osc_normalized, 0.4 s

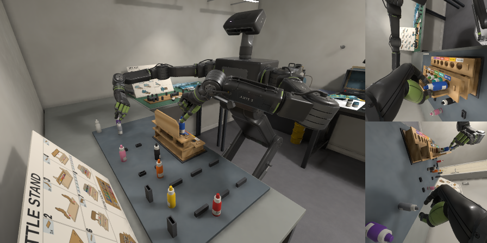R 632 -306 914, 55 15 -82, -26 96 0, 13, tips 15 27 124, 15 67 126, 6 44 74, -10 40 66, -22 39 59. L 470 56 992, 48 -33 -82, 56 83 0, 6, tips 15 -31 124, 16 -60 126, 7 -45 62, -10 -43 56, -22 -42 51. Base. Camera 850 588 1283, -53 -74 -42, -81 59 -1

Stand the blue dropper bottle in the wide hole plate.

[0.008, -0.008, -0.017, 0.000, 0.000, 0.000, 0.73, 0.000, 0.000, 0.000, 0.000, 0.000, 0.000, 0.000, 0.000, 0.000, 0.000, 0.000, 0.000, 0.000, 0.000, 0.000, -0.001, -0.004, -0.010, 0.000, 0.000, 0.000, 1.00, 0.000, 0.000, 0.000, 0.000, 0.000, 0.000, 0.000, 0.000, 0.000, 0.000, 0.000, 0.000, 0.000, 0.000, 0.000, 0.000, 0.000, 0.000]
